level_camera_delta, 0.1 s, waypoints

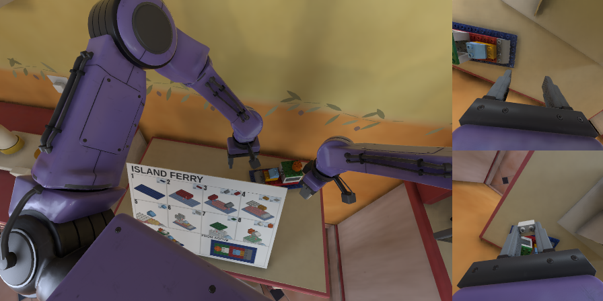R 262 620 273, 0 100 0, -79 0 -61, 31. L 53 626 381, 0 100 0, -99 0 -12, 65. Base. Camera 738, 0 82 57, 100 0 0

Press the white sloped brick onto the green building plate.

R477485554500425500489 L500499499500500500500 B500500500
